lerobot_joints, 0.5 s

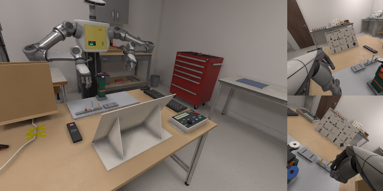R joints 35 55 -48 118 30 -75 62, 632 -259 174, 0 0 -100, 100 1 0, 3, tips 17 40 134, 26 59 135, 7 58 135, -11 47 60. L joints 54 55 -68 128 31 -64 99, 596 79 245, 0 -41 -91, -100 0 0, 20, tips 15 -25 122, 17 -76 124, 7 -47 80, -11 -43 71. Torso joints 720. Base. Camera 1585 -525 557, -70 58 -42, 60 80 10
{"right_j1.pos": 35.0, "right_j2.pos": 54.8, "right_j3.pos": -47.9, "right_j4.pos": 117.8, "right_j5.pos": 29.5, "right_j6.pos": -75.0, "right_j7.pos": 62.5, "right_grip.pos": 3, "right_thumb_x.pos": 16.8, "right_thumb_y.pos": 39.7, "right_thumb_z.pos": 133.9, "right_index_x.pos": 25.6, "right_index_y.pos": 58.9, "right_index_z.pos": 135.2, "right_middle_x.pos": 6.9, "right_middle_y.pos": 58.4, "right_middle_z.pos": 135.0, "right_ring_x.pos": -10.8, "right_ring_y.pos": 47.1, "right_ring_z.pos": 60.1, "left_j1.pos": 54.1, "left_j2.pos": 55.1, "left_j3.pos": -67.9, "left_j4.pos": 127.7, "left_j5.pos": 31.5, "left_j6.pos": -64.3, "left_j7.pos": 99.2, "left_grip.pos": 20, "left_thumb_x.pos": 15.5, "left_thumb_y.pos": -24.9, "left_thumb_z.pos": 122.1, "left_index_x.pos": 17.1, "left_index_y.pos": -76.0, "left_index_z.pos": 123.7, "left_middle_x.pos": 6.6, "left_middle_y.pos": -46.8, "left_middle_z.pos": 80.2, "left_ring_x.pos": -10.5, "left_ring_y.pos": -43.5, "left_ring_z.pos": 71.1, "t1.pos": 719.8, "forward.pos": 0.0, "left.pos": 0.0, "turn_left.pos": 0.0}

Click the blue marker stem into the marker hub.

{"right_j1.pos": 40.0, "right_j2.pos": 57.5, "right_j3.pos": -47.7, "right_j4.pos": 131.0, "right_j5.pos": 37.9, "right_j6.pos": -79.3, "right_j7.pos": 58.7, "right_grip.pos": 0, "right_thumb_x.pos": 15.8, "right_thumb_y.pos": 51.7, "right_thumb_z.pos": 129.9, "right_index_x.pos": 23.9, "right_index_y.pos": 51.8, "right_index_z.pos": 132.4, "right_middle_x.pos": 6.5, "right_middle_y.pos": 52.5, "right_middle_z.pos": 132.0, "right_ring_x.pos": -10.7, "right_ring_y.pos": 46.5, "right_ring_z.pos": 60.2, "left_j1.pos": 54.3, "left_j2.pos": 55.2, "left_j3.pos": -67.8, "left_j4.pos": 127.8, "left_j5.pos": 31.7, "left_j6.pos": -64.4, "left_j7.pos": 99.2, "left_grip.pos": 20, "left_thumb_x.pos": 15.7, "left_thumb_y.pos": -24.3, "left_thumb_z.pos": 121.9, "left_index_x.pos": 17.3, "left_index_y.pos": -76.6, "left_index_z.pos": 122.8, "left_middle_x.pos": 6.6, "left_middle_y.pos": -46.9, "left_middle_z.pos": 79.5, "left_ring_x.pos": -10.5, "left_ring_y.pos": -43.6, "left_ring_z.pos": 70.7, "t1.pos": 717.9, "forward.pos": 0.0, "left.pos": 0.1, "turn_left.pos": 0.0}
